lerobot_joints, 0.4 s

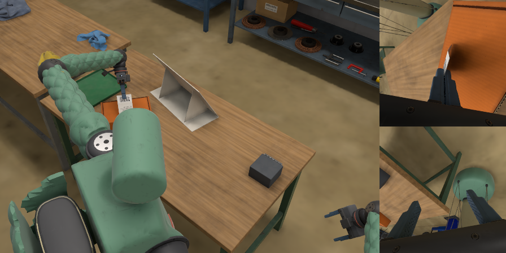R joints 58 42 -64 91 97 -88 51, 776 -171 956, -29 42 -86, -19 -91 -38, 80. L joints 91 99 -119 68 127 -98 126, 348 931 954, -19 -64 -74, 21 71 -67, 0. Torso joints 792. Base. Camera -70 -545 2251, 34 61 -71, 88 -48 1
{"right_j1.pos": 57.9, "right_j2.pos": 41.7, "right_j3.pos": -64.4, "right_j4.pos": 90.7, "right_j5.pos": 96.7, "right_j6.pos": -87.9, "right_j7.pos": 50.5, "right_grip.pos": 73, "left_j1.pos": 91.3, "left_j2.pos": 98.7, "left_j3.pos": -118.8, "left_j4.pos": 68.0, "left_j5.pos": 126.7, "left_j6.pos": -98.1, "left_j7.pos": 126.0, "left_grip.pos": 0, "t1.pos": 791.6, "forward.pos": 0.0, "left.pos": 0.0, "turn_left.pos": 0.0}

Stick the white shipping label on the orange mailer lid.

{"right_j1.pos": 57.9, "right_j2.pos": 41.8, "right_j3.pos": -64.4, "right_j4.pos": 90.7, "right_j5.pos": 96.7, "right_j6.pos": -87.9, "right_j7.pos": 50.5, "right_grip.pos": 73, "left_j1.pos": 89.8, "left_j2.pos": 95.5, "left_j3.pos": -121.5, "left_j4.pos": 63.0, "left_j5.pos": 129.6, "left_j6.pos": -97.0, "left_j7.pos": 122.2, "left_grip.pos": 0, "t1.pos": 791.6, "forward.pos": 0.0, "left.pos": 0.0, "turn_left.pos": 0.0}
